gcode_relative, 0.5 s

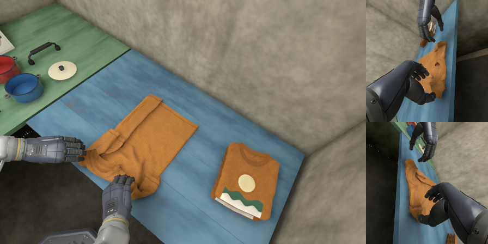R 432 -84 868, 42 2 -91, 46 86 23, 50, tips 15 15 125, 21 79 126, 4 80 125, -12 80 122, -28 82 109. L 411 135 868, 40 1 -92, -57 78 -24, 50, tips 15 -14 124, 21 -80 125, 4 -79 126, -13 -80 122, -27 -82 109. Base. Camera 382 -254 1531, 48 25 -84, 61 -79 11

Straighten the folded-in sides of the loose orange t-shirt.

T1 G91 G1 X10.0 Y12.1 Z8.2 A1.6 B9.0 C-6.4 S50.1
T2 G91 G1 X15.2 Y-6.4 Z6.9 A-3.1 B8.1 C4.3 S50.5
